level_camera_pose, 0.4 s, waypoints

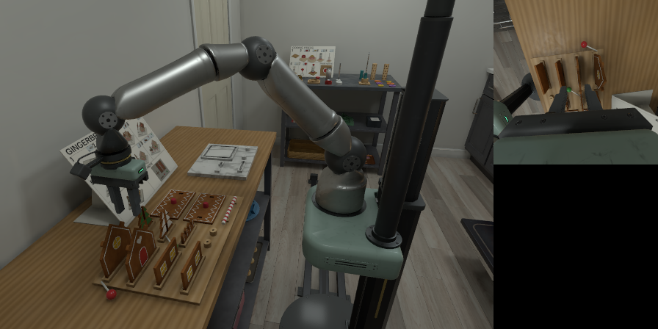R -282 406 566, 0 100 0, -97 0 26, 34. Base. Camera 620, -1 47 89, 100 2 0
R429601391500600500403500526034 B500500500

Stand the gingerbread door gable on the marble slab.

R426605392500600500403500523033
